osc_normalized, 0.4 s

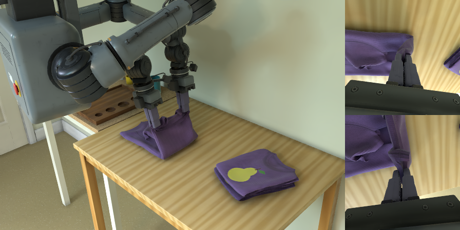R 305 -82 133, 12 -15 -98, 19 -97 17, 8. L 448 -50 133, -2 -17 -98, 19 -97 17, 7. Base. Camera -219 -1101 777, 45 76 -47, 85 -53 -5

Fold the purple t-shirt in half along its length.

[0.000, 0.000, 0.000, 0.000, 0.000, 0.000, 0.84, 0.000, 0.000, 0.000, 0.000, 0.000, 0.000, 0.90, -0.073, 0.336, 0.000]
